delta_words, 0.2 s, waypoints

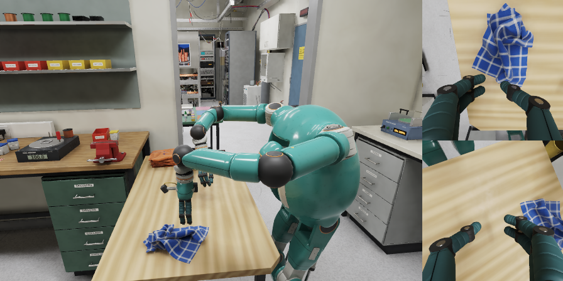R -19 534 989, 20 93 -31, -34 -23 -91, 39, tips 0 -29 145, 12 28 146, -12 28 147. L -94 529 723, 0 100 -1, -1 1 100, 25, tips 0 22 146, 12 -20 147, -12 -21 147. Base. Camera 668, -1 32 95, 100 2 0

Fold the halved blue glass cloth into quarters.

R down 10 near 25 tipaway 4 ccw 2 tipleft 4 close 8t500503500i500496499m500497499 L down 40 near 20 cw 10 open 2t500500500i500499500m500499500 B500500500
